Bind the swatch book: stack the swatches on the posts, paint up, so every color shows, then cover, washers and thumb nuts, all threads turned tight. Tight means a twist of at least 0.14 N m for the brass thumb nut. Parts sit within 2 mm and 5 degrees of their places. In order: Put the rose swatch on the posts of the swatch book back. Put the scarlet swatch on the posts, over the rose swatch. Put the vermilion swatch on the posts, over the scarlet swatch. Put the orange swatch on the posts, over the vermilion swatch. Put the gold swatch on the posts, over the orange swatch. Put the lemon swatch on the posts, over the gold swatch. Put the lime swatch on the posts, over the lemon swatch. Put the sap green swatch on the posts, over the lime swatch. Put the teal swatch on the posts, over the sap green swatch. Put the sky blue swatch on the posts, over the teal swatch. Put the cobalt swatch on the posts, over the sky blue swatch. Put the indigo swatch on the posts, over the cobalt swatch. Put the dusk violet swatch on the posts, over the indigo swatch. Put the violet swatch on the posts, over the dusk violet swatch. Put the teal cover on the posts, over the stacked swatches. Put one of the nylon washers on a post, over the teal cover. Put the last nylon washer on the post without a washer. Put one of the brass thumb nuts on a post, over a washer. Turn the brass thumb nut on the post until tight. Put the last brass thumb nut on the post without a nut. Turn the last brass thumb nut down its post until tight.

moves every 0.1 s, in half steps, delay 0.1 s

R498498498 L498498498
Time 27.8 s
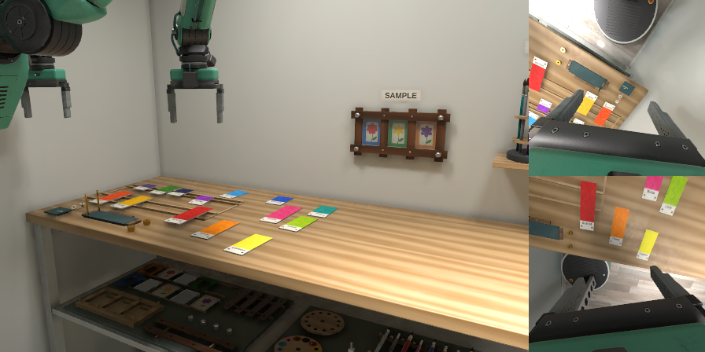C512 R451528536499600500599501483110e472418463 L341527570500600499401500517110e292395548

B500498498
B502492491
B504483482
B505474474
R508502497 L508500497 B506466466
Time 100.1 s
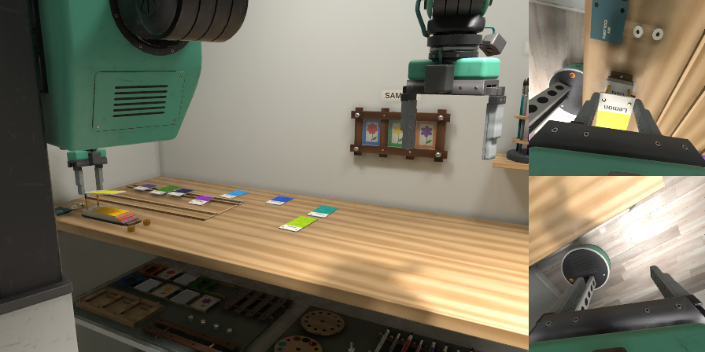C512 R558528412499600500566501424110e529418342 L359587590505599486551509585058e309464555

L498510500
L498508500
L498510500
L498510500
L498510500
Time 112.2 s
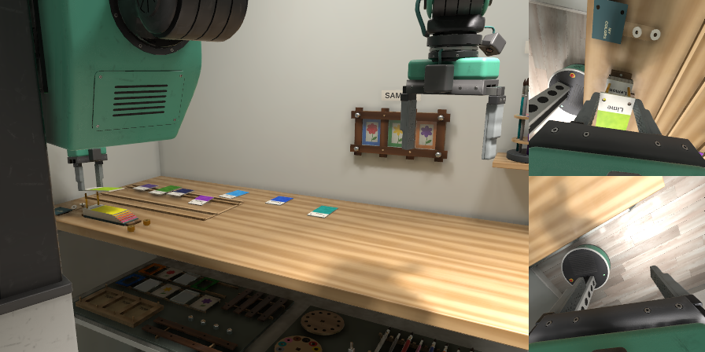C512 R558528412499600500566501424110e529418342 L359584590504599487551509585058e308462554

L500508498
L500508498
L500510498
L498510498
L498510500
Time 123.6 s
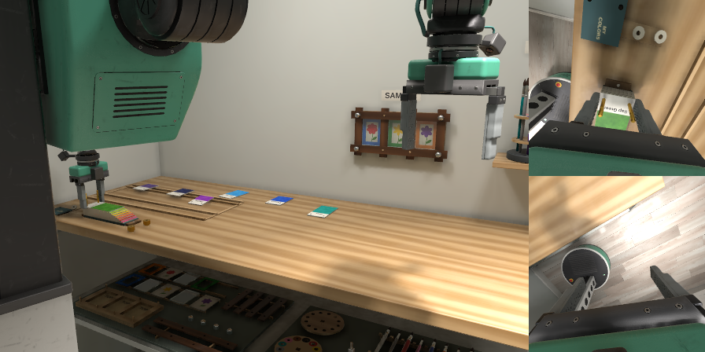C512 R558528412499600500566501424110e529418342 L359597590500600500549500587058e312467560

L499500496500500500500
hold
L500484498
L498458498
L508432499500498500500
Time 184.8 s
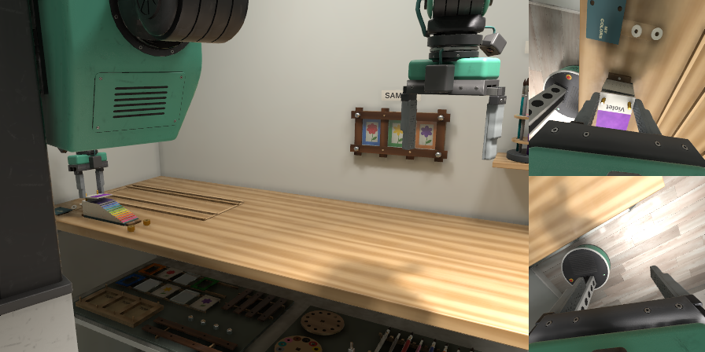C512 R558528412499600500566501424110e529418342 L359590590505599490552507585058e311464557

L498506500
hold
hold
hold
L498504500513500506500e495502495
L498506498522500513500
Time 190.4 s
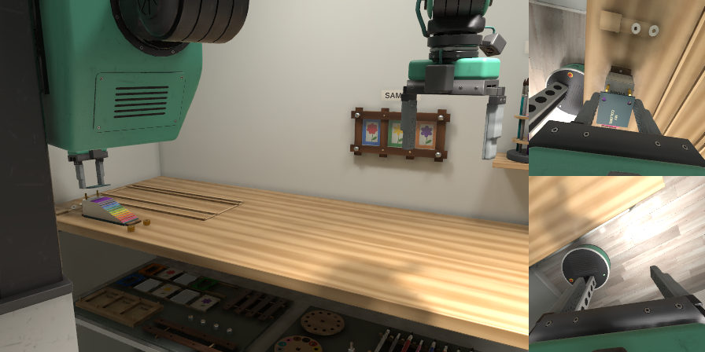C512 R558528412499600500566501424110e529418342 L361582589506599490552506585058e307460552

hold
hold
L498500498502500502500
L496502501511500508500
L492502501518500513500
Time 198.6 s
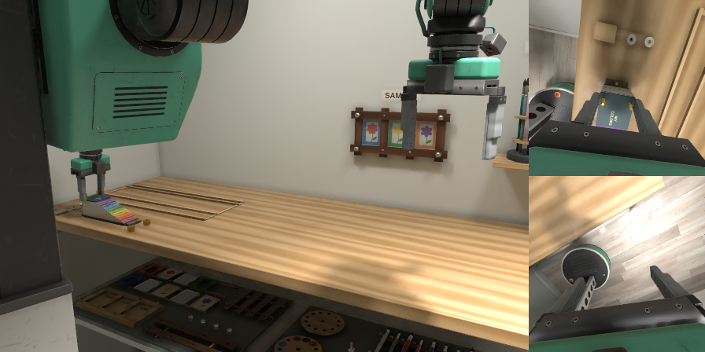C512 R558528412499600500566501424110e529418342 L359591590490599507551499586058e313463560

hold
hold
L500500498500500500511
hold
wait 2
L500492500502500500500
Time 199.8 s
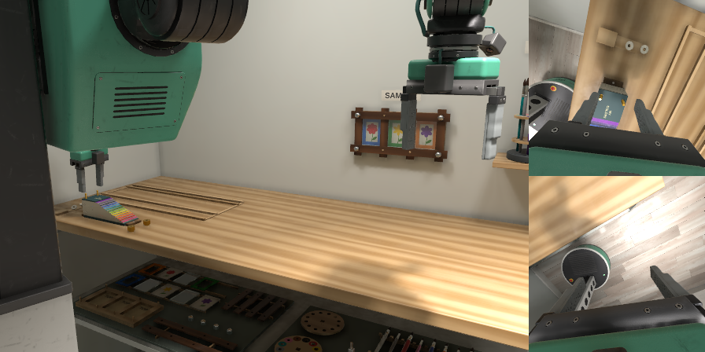C512 R558528412499600500566501424110e529418342 L357583593492599507538496592054e310460556

L473514551500428490492
L474524553500426490500e506524513
L473524551501426492492e509528517
L473522551501426494500e511524519
L473520551501426494491
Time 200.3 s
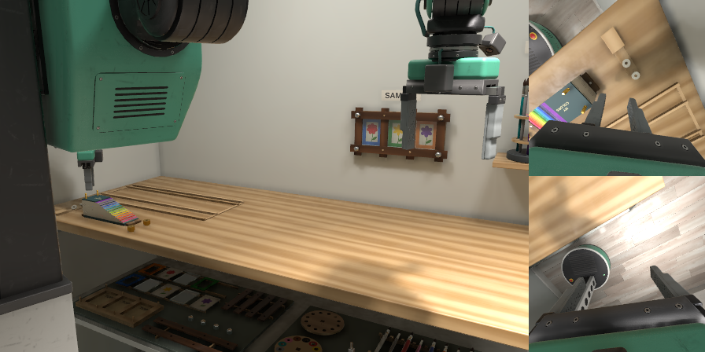C512 R558528412499600500566501424110e529418342 L351588607496600503471496596038e311464558

L475522548499426494500
L475520548499428494495
L478518542499438494500
L483514533499452496500
L490506516500474498500
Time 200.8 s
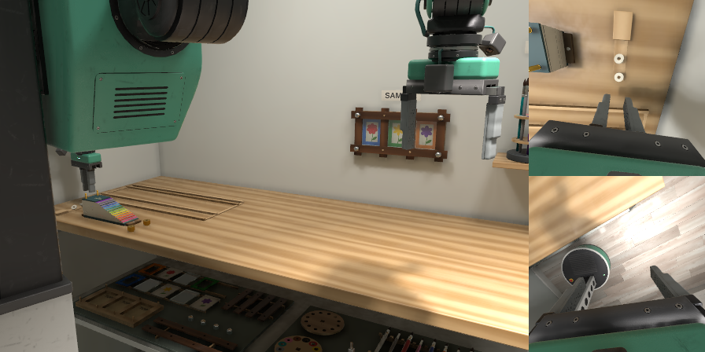C512 R558528412499600500566501424110e529418342 L345594621500600500419500558024e316469564

hold
hold
hold
hold
L499500496
L493508481
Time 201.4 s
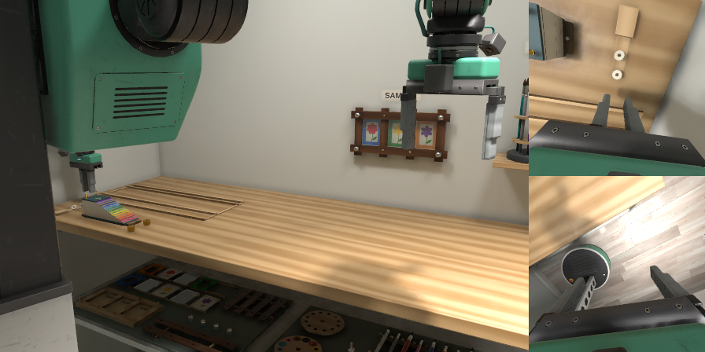C512 R558528412499600500566501424110e529418342 L344594622500600500415500553024e317470565

L487520466
L484530460
L486534464
L492528477
L497518492
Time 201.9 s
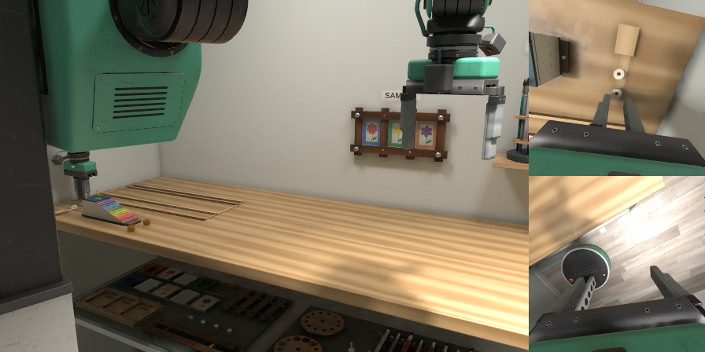C512 R558528412499600500566501424110e529418342 L341601614500600500415500553024e317470565

L500508498
L500502498
hold
hold
L500498498500500500486
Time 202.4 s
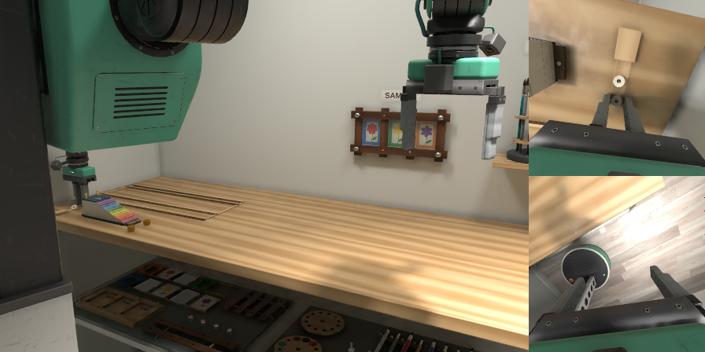C512 R558528412499600500566501424110e529418342 L341604614500600500415500553024e318472566

hold
hold
hold
L500494498
L503478495
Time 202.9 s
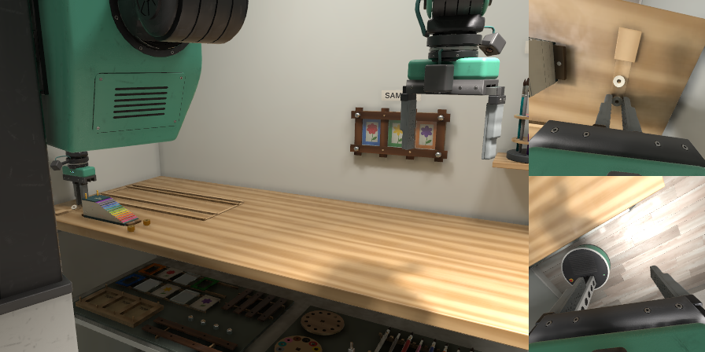C512 R558528412499600500566501424110e529418342 L341603614500600500415500553017e318472566

L511456490
L526432482
L540416474500504500500e467462457
L545420467500526500500e472470460
L545438463500550500500e479480469
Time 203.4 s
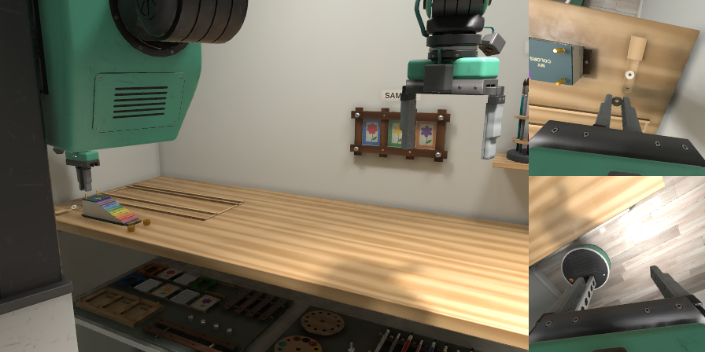C512 R558528412499600500566501424110e529418342 L348588610500600500417500556017e312465559

L537464466500568500500
L528486471500576500500
L523498476500578500500
L523498476500576500500
L520498475500576502500
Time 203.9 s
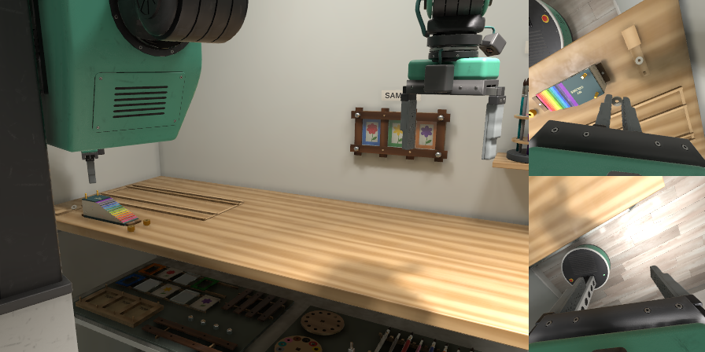C512 R558528412499600500566501424110e529418342 L356581602500600500469500595017e309461555

L520498475500578502500e498502498
L522498474500578500500
L522500474500574500500
L522510474500560500500
L521516479500542500500
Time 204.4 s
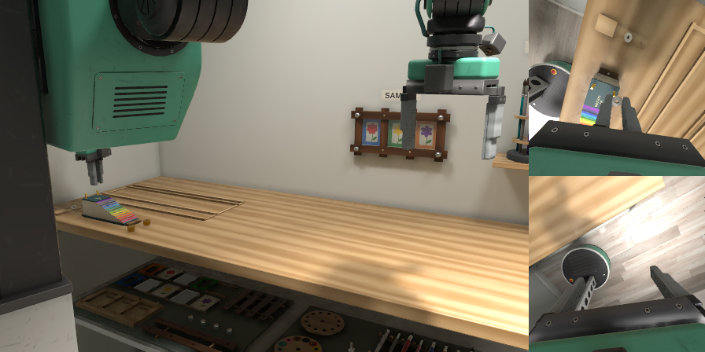C512 R558528412499600500566501424110e529418342 L362582595500600500539500592017e310460555

L514512486500522500500
hold
hold
hold
L496498499
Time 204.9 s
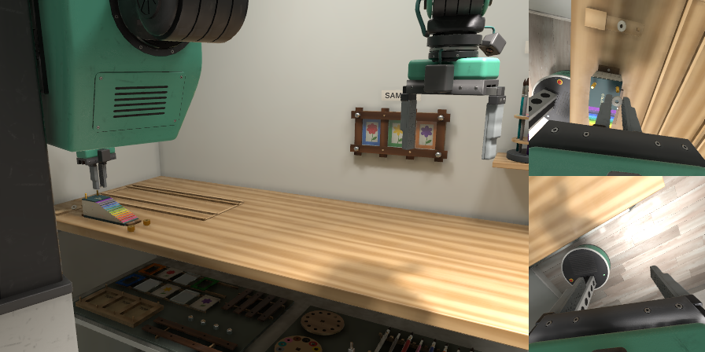C512 R558528412499600500566501424110e529418342 L365584593500600500552500586017e311461557

L492500501
L490500502
L490502502
L490502502
L492502503
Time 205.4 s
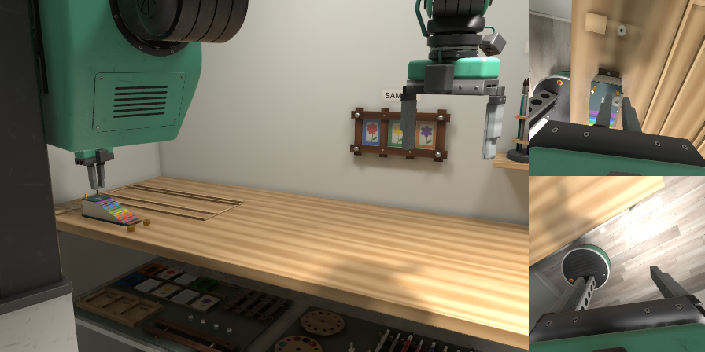C512 R558528412499600500566501424110e529418342 L363584594500600500551500586017e311461557

L494504501
L496506499
L498506498
L500508500
L500508500
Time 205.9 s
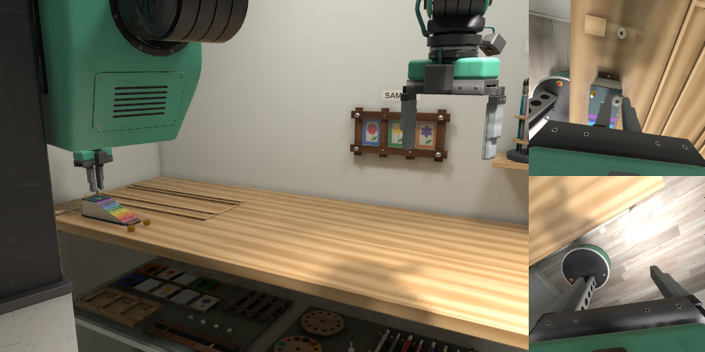C512 R558528412499600500566501424110e529418342 L362586594500600500551500586017e311462558

L500508498
L500508498
L500508498
L499508496
L497508496
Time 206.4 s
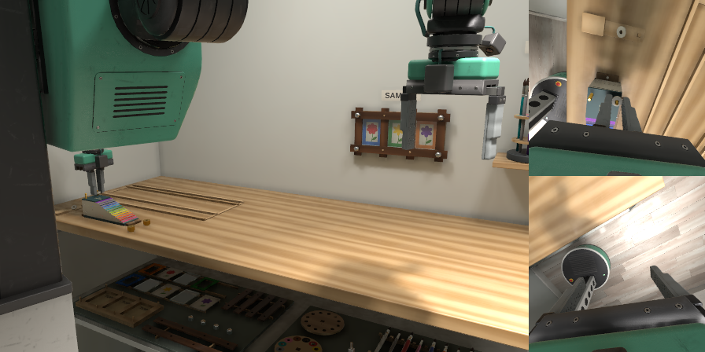C512 R558528412499600500566501424110e529418342 L362589594500600500551500586017e312463559

L498504498
hold
hold
L500498498500500500510
L500500498500500500506
hold
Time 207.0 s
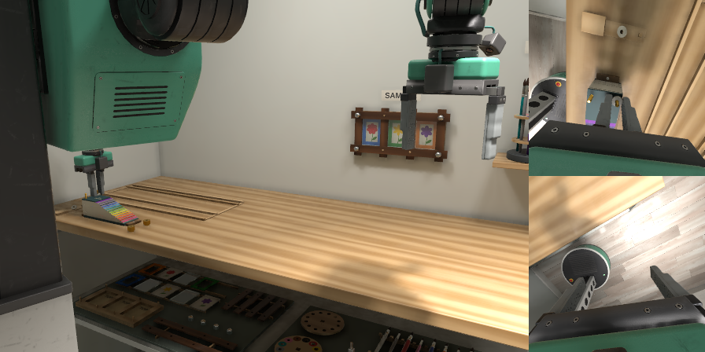C512 R558528412499600500566501424110e529418342 L362590594500600500551500586023e313463560

hold
L498484498
L498462498
L490454504500484500500
L480464513500458500500e484492476
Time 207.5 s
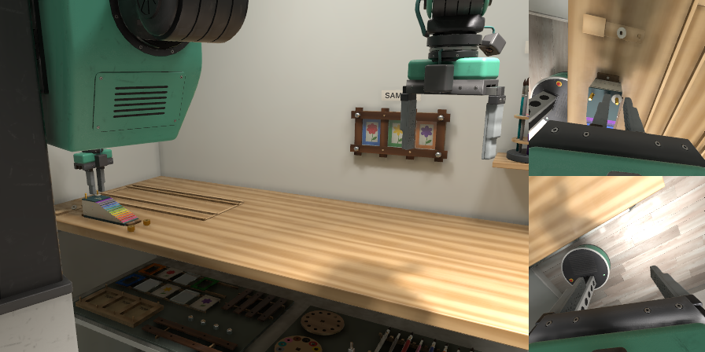C512 R558528412499600500566501424110e529418342 L361587594500600500551500586023e312462558

L471484523500440500500
L468506527500432500500
L466520528500428500500
L466522528502426498500
L466522528502428498500
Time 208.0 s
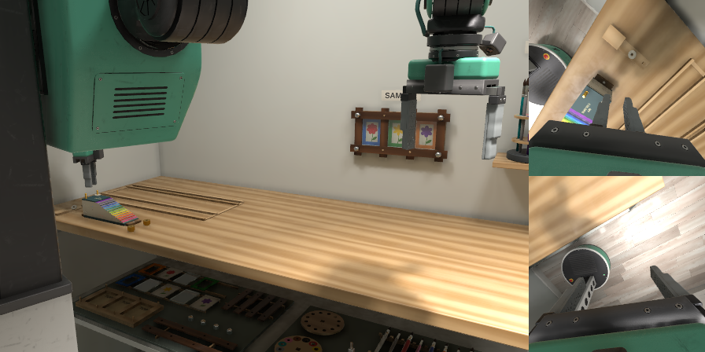C512 R558528412499600500566501424110e529418342 L354584601500600500499500600023e310461556

L464522526500428500500
L464522526500428500500
L466520526500428500500
L467520525500432500500
L471516523500440500500e505516509
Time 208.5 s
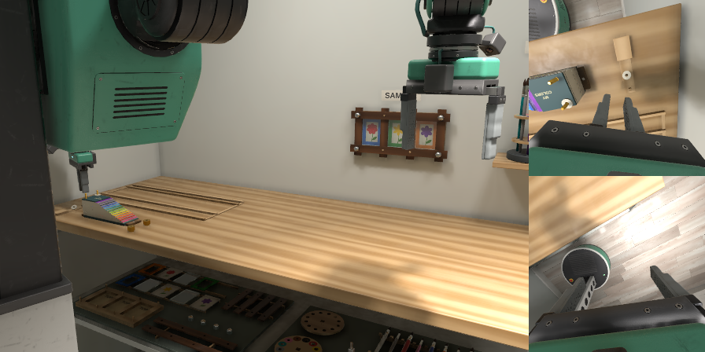C512 R558528412499600500566501424110e529418342 L345591609500600500436500577023e312464559

L480510515502458500500
L491504505502482500500
hold
hold
hold
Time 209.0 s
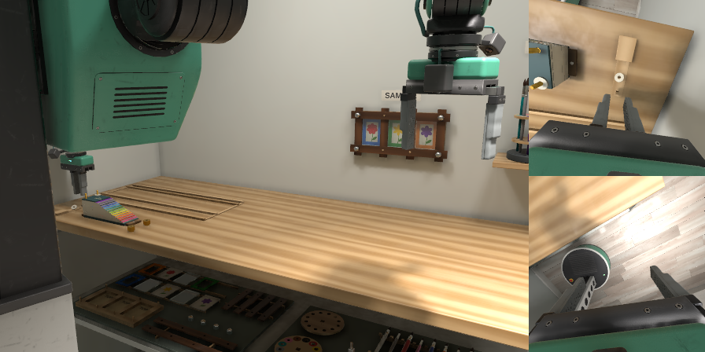C512 R558528412499600500566501424110e529418342 L341594612500600500415500553023e313466561

L491508483
L483522468
L481532467
L486536472
L491530483
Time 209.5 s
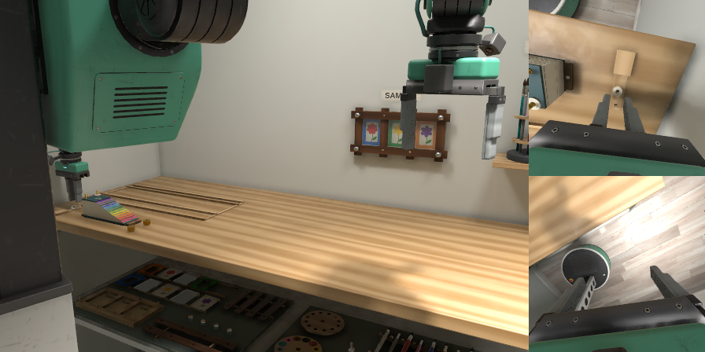C512 R558528412499600500566501424110e529418342 L338599607500600500415500553023e314466561

L497520494
hold
hold
L499498496
L499498496
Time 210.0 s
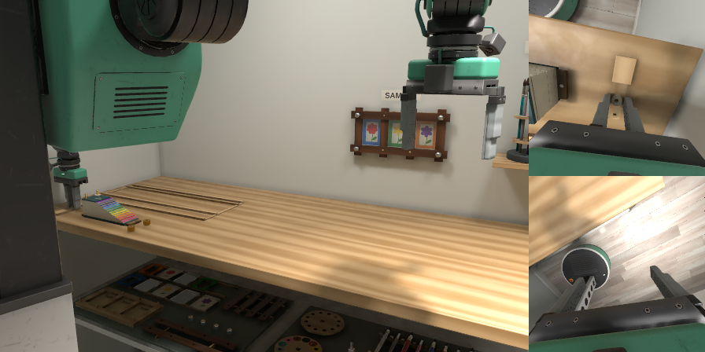C512 R558528412499600500566501424110e529418342 L337603606500600500415500553023e315468563

L500498498500500500487
hold
hold
hold
L499494496
